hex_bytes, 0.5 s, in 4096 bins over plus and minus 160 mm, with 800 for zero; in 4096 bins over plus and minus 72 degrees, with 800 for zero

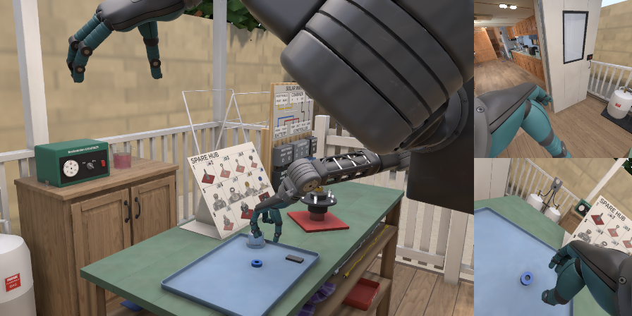R 94 464 1078, 1 100 0, -80 0 61, 46, tips 15 16 125, 24 77 126, 6 77 125, -10 40 66. L -174 -3 593, -29 88 39, 85 5 52, 96, tips 15 12 123, 21 -106 124, 4 -106 125, -13 -107 122. Base. Camera 1421, 0 21 98, 100 -2 0

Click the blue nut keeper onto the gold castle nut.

95A7EC85B801803760851800800800800800800800800800800800800800800800800800800000800800800800800800800800800800800800800800800
